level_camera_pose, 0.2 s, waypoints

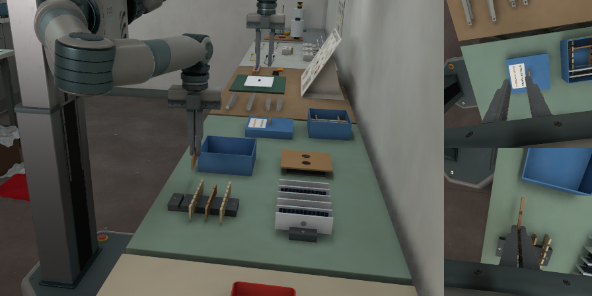R -61 446 1082, 0 100 -1, 100 0 -8, 4. L 153 319 1596, 0 100 -1, 99 0 -15, 30. Base. Camera 557, 1 38 93, 100 -2 0
R485612521500600499600500492004 L538580649500600499599500485030 B500500500

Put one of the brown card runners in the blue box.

R490611542500600500600500500000
